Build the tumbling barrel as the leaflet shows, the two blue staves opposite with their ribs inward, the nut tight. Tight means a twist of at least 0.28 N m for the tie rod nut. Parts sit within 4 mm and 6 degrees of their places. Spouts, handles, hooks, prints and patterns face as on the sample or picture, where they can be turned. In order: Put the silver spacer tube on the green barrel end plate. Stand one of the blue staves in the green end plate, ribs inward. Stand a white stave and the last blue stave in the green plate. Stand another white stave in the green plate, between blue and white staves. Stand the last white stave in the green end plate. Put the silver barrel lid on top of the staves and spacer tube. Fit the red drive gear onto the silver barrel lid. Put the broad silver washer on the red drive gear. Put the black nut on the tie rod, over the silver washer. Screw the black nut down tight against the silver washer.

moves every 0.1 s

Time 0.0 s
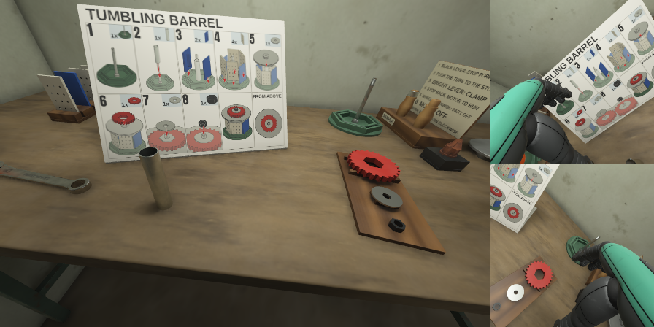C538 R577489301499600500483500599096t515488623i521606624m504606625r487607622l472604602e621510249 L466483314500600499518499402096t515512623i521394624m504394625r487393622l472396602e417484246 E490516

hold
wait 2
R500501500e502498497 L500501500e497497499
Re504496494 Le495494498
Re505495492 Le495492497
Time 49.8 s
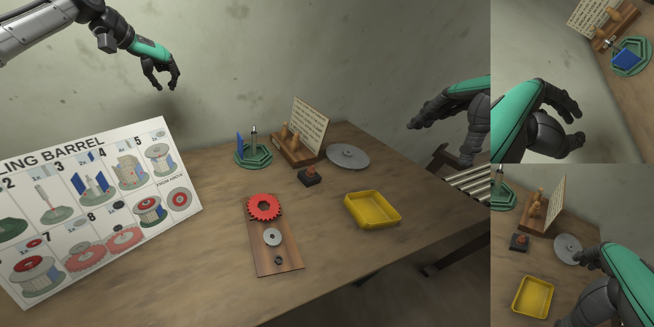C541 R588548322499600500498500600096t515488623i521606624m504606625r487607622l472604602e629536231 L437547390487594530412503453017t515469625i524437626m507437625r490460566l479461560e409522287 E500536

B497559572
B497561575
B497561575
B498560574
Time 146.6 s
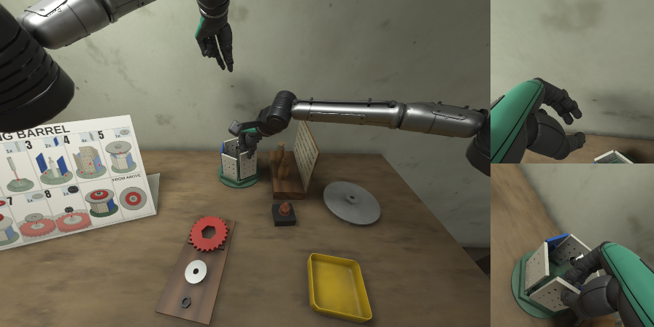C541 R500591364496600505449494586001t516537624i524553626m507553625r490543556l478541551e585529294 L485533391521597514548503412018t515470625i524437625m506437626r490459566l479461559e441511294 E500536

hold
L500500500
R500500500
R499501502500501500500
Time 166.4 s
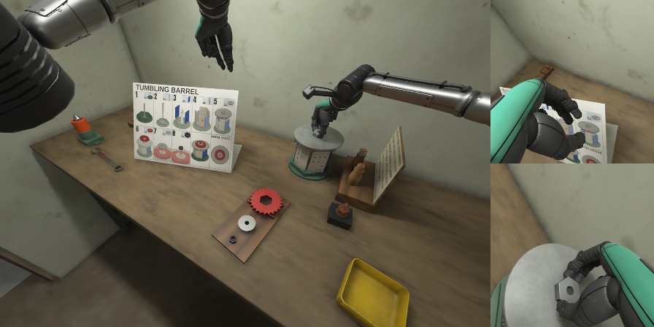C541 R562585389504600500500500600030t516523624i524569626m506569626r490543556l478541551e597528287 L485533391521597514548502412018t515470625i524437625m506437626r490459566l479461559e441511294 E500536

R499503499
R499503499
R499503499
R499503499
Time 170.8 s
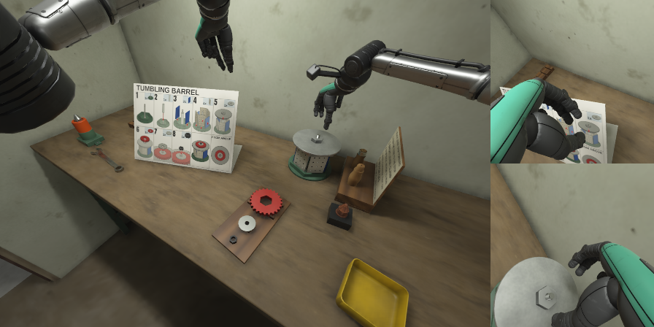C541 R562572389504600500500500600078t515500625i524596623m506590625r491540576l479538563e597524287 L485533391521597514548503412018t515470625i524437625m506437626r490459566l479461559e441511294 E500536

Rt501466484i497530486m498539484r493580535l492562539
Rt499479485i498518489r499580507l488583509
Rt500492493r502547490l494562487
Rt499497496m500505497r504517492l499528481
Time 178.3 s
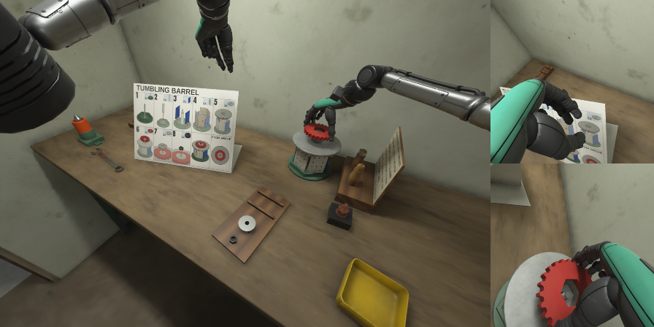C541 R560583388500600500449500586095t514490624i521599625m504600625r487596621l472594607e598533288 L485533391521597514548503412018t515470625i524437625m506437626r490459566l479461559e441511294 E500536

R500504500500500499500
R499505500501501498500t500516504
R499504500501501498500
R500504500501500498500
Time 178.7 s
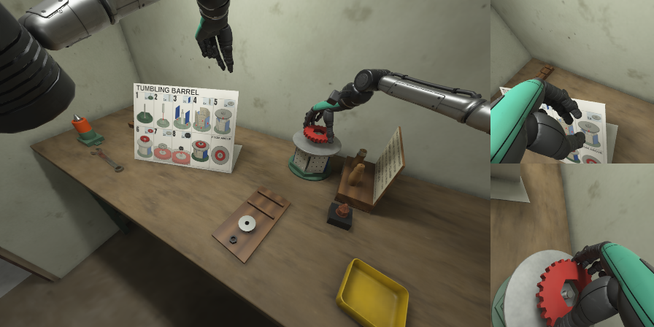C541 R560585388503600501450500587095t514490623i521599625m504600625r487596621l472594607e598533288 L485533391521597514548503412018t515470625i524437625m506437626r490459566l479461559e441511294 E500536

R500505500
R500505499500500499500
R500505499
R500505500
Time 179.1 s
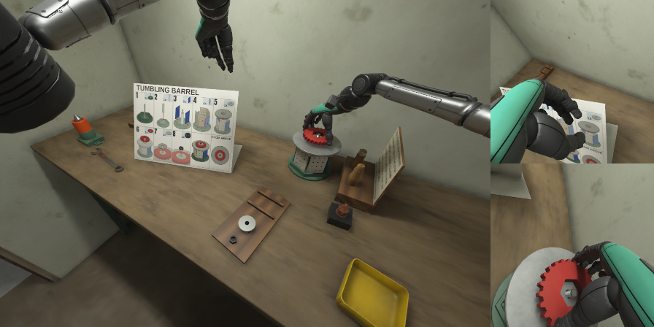C541 R560587388504600501450501586095t515490624i521599625m504600625r487596621l472594607e598534288 L485533391521597514548503412018t515470625i524437625m506437626r490459566l479461559e441511294 E500536

R500505500
R500504500e500498499
R500505500
R499504500
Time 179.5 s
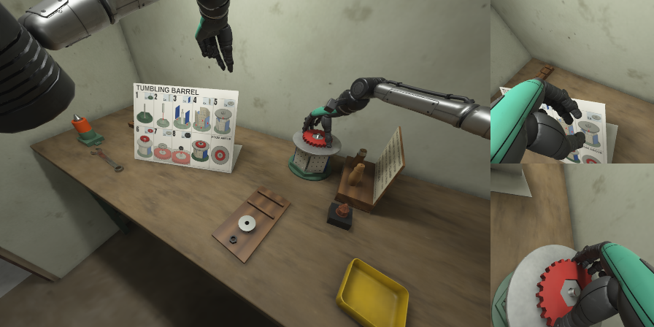C541 R561590388504600501450501586095t514490623i521599625m504600625r487596621l472594607e598534288 L485533391521597514548503412018t515470625i524437625m506437626r490459566l479461559e441511294 E500536

R499504499
hold
hold
hold
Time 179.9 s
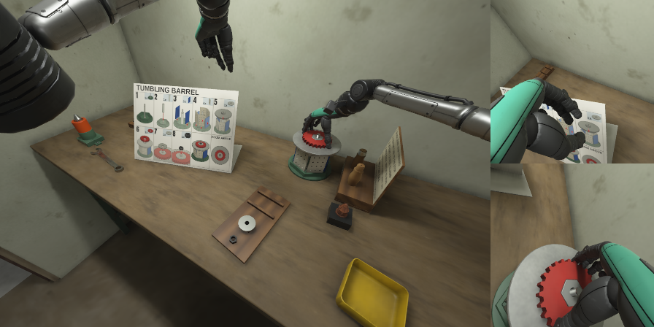C541 R560590388504600502450500587095t514490623i520599625m504600625r487596621l472594607e598534288 L485533391521597514548503412018t515470625i524437625m506437626r490459566l479461559e441511294 E500536

Rt500508502i500496501m500497500r501498500
Rt501500500i501500500m500500501r501500500
Rt500499500i500501500m500501500r500501500l500501500
Rt500499500i500502500m500502500r500502500l500502499
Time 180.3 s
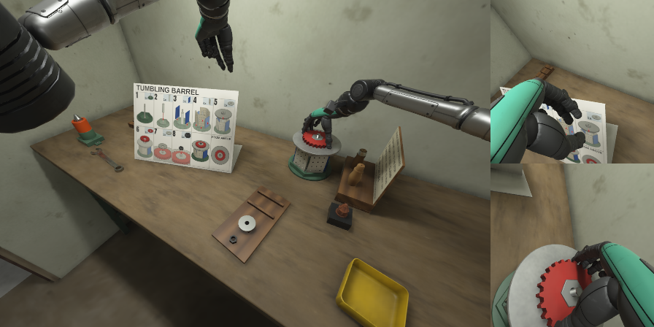C541 R560590388504600502450500586096t514488623i521601625m504601625r487597621l472595607e598534288 L485533391521597514548503412018t515470625i524437625m506437626r490459566l479461559e441511294 E500536

Rt500499499m500503500r500503500l500502499
R500501500t500498499i500503500m500504500r500503500l500503499
Rt500493497i500509497m500511498r500512498l500507497
Rt501494497i500508496m500512497r500512497l500510495
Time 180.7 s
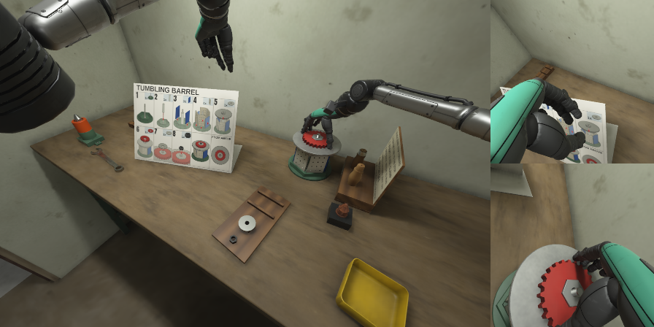C541 R560590388504600502450500586096t514485622i521606624m504606624r487602621l472598606e598535288 L485533391521597514548503412018t515470625i524437625m506437626r490459566l479461559e441511294 E500536

Rt501497499i500506497m501510497r500510498l500509495
Ri500507497m501503499r500504499
Ri501508496m500498500l500504498
Rt500501500i501507496m500497501l499504497
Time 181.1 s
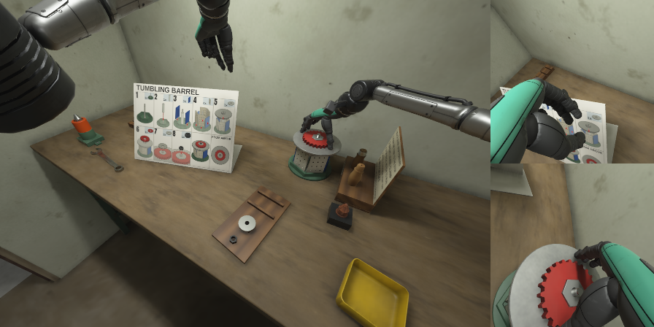C541 R560591388504600501450501586096t515482621i521611622m504613622r487612619l473607601e598535288 L485533391521597514548503412018t515470625i524437625m506437626r490459566l479461559e441511294 E500536

Ri500503499
Ri500502499
Ri500501499m500499500
Ri500498500
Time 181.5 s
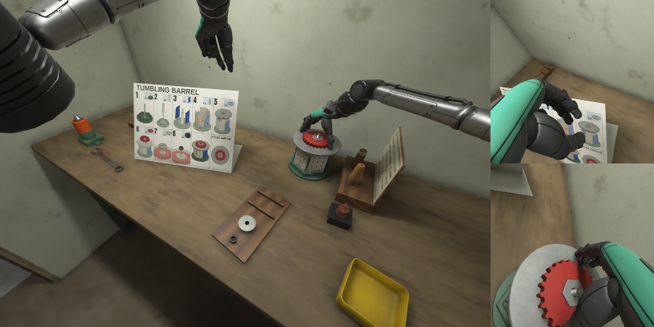C541 R560591388504600501450501586096t515483621i521613621m504612623r487612619l472607600e598535288 L485533391521597514548503412018t515470625i524437625m506437626r490459566l479461559e441511294 E500536

R500493500
R500480500
R500472500
R500471499l499504498
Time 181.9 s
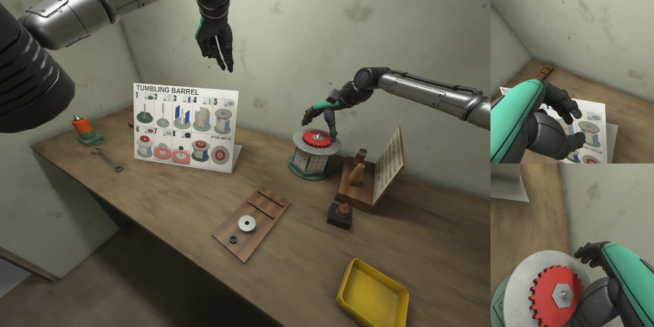C541 R560582388504600501450501586096t515483620i521611621m504611622r487612619l472607600e598532288 L485533391521597514548503412018t515470625i524437625m506437626r490459566l479461559e441511294 E500536

R500479499
R500489500l500502499
Rl500499500
hold
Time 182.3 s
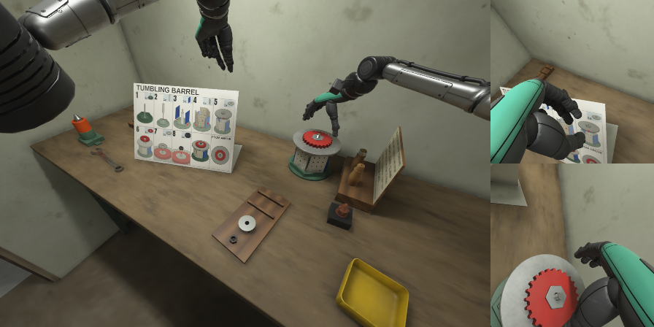C541 R560578388504600501450501586096t515483620i521611621m504611622r487612619l472609599e598530288 L485533391521597514548503412018t515470625i524437625m506437626r490459566l479461559e441511294 E500536

hold
Ri500499500m500499500l500501499
Rt500501501i498498501m499485501r500492502l500501499
Rt500503502i496497502m500454490r500459498l501482506
Rt500504502i495496502m501440467r502433473l504448497
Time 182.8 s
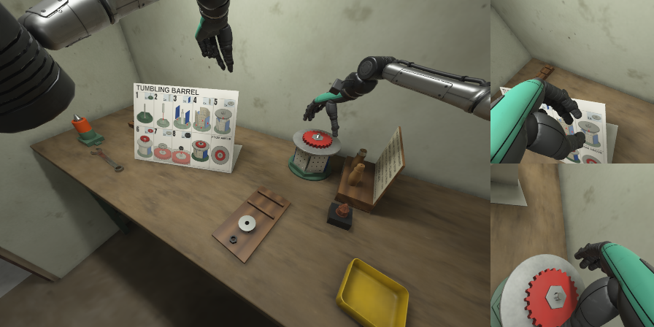C541 R560578388504600501450501586096t515483621i519610622m504590622r487597621l473601604e598530288 L485533391521597514548503412018t515470625i524437625m506437626r490459566l479461559e441511294 E500536

Rt500504502i496496502m502453454r502443452l506436471
Rt500503501m502479465r503472452l505457456
Rm501495484l502487465
Rm501499495l500500483
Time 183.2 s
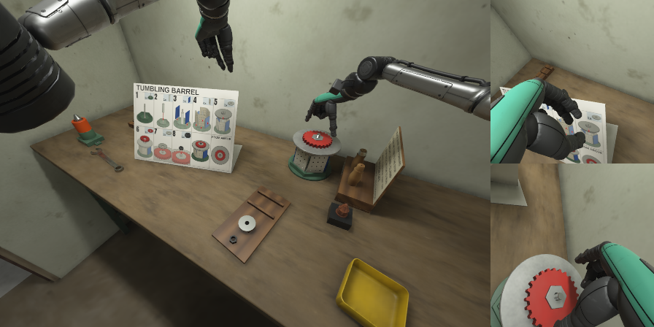C541 R560578388504600501450501586072t515488623i515605624m506544578r490540571l478538571e598530288 L485533391521597514548503412018t515470625i524437625m506437626r490459566l479461559e441511294 E500536

hold
hold
Rr500501499l501500498
hold
R494501494t500510501i500495501
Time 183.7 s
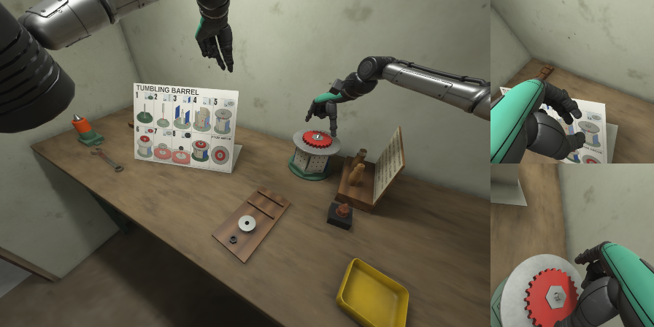C541 R560578388504600501450501586071t515488623i515604624m507544575r490540566l479539560e598530288 L485533391521597514548503412018t515470625i524437625m506437626r490459566l479461559e441511294 E500536

R484503483500498500500t500515501i500489501
R475504473500495500500t500515498i500488500e515495487
R469505466500494501500t500511493
R465506461500494501500t501512485i500492490
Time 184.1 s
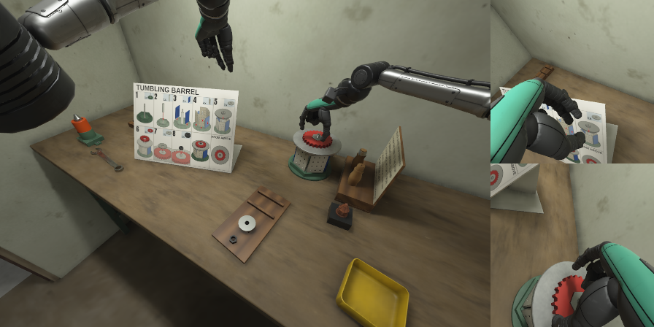C541 R551580378504600502445500583046t515506622i515590625m507544575r490540566l479539560e603529283 L485533391521597514548502412018t515470625i524437625m506437626r490459566l479461559e441511294 E500536

R464507460499494501500t500509486i500489483
R464508461499494501500t500505498i500495496m500500499
R464509461499493501500t499500500i500501499e505498495
R463510461499493501500t500500498i500499496e503498497
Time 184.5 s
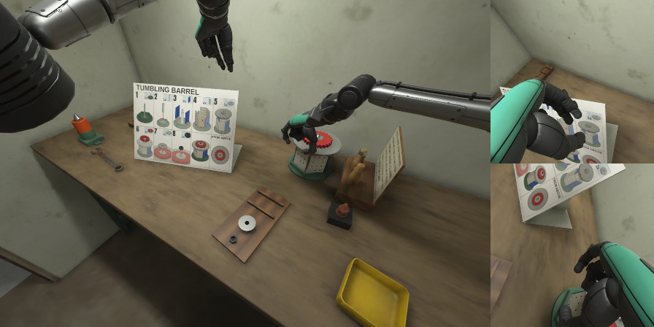C541 R537583362503600502438500579033t516515612i515582616m507544574r490540566l479539560e608529279 L485533391521597514548502412018t515470625i524437625m506437626r490459566l479461559e441511294 E500536

R464511461499494501500t500502497i501495496r500500499e501500499
R464512462499494501500t500506498i501493498m500500497r500500497l500500498e499501501
R464514462499494501500t500499500i500501500m499500500r500500501l500500501e496501504
R465516461500494501500t500500501i500499499m499500500r500500501l500500499
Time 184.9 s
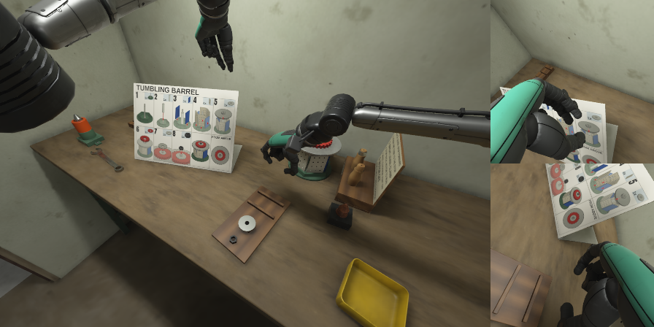C541 R520589343501600501430500572027t515518609i516577612m506544572r490540564l479539559e607529280 L485533391521597514548503412018t515470625i524437625m506437626r490459566l479461559e441511294 E500536

R465516462500493501500t500497498i499503497m500500502l500500501
R465517463499493500500t500499500i499500500m500500501
R466520464499493500500t500504499i500497499m500500498r500500498l500500499
R472527470500495501500t500500499i500500498m500500501r500500501l500500501
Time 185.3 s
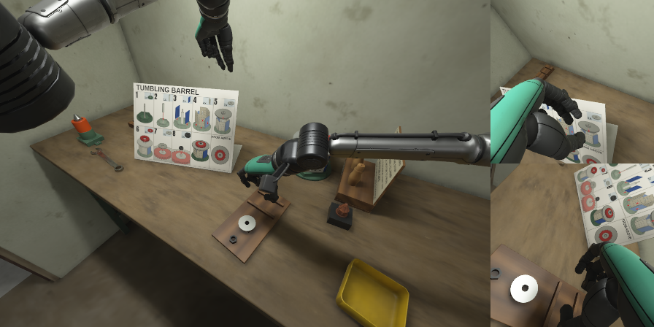C541 R505597326501600500423501564029t515516609i515578611m506544574r490540565l479539559e603532284 L485533391521597514548503412018t515470625i524437625m506437626r490459566l479461559e441511294 E500536

R482535481500497501500m500500501r500500501l500500501e488515510
R491536490e491515507
R498530497
R500519499
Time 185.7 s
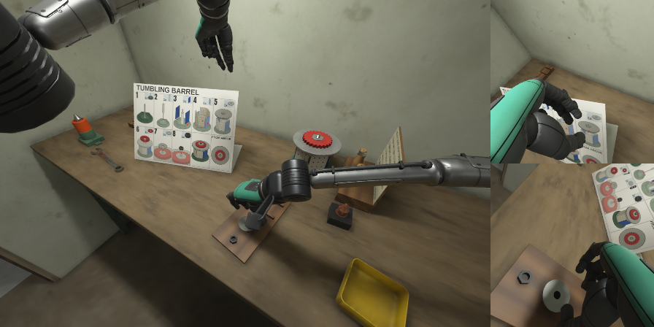C541 R500612320500600500421500562030t515516608i516579608m506544574r490540566l478539560e599538287 L485533391521597514548503412018t515470625i524437625m506437626r490459566l479461559e441511294 E500536

hold
R500501500
hold
hold
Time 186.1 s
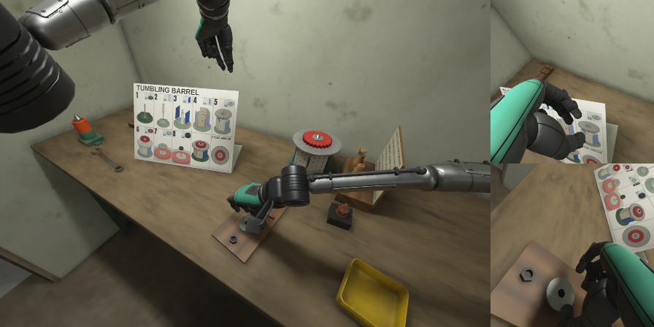C541 R500614320500600500422500562030t515516608i516579608m506544574r490540566l478539560e599540287 L485533391521597514548503412018t515470625i524437625m506437626r490459566l479461559e441511294 E500536

R501507500500501501500
R502515499499501501500
R502517499
R500514500
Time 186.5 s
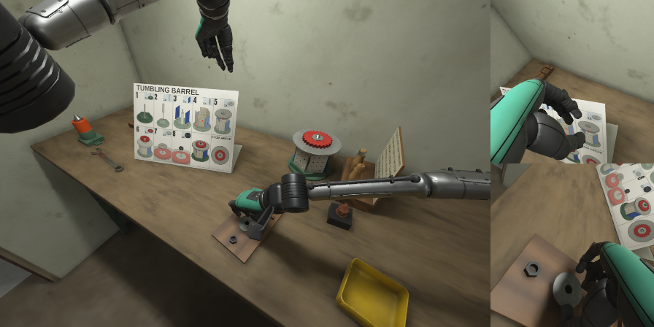C541 R500620320499600499422500563030t515516608i516579608m506544574r490540566l478539560e599543287 L485533391521597514548503412018t515470625i524437625m506437626r490459566l479461559e441511294 E500536

R500510500
R500506499
R500503499
hold
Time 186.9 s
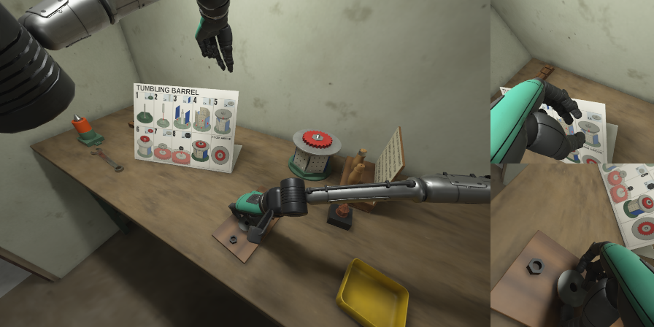C541 R500622320499600499422500563031t515515608i516579608m506544574r490540566l478539560e598545287 L485533391521597514548503412018t515470625i524437625m506437626r490459566l479461559e441511294 E500536

Rt501499500
hold
Rt501502499
Rt500505499
Rt500504499
Rt500502500i501496499m500500499r500500499l501500499
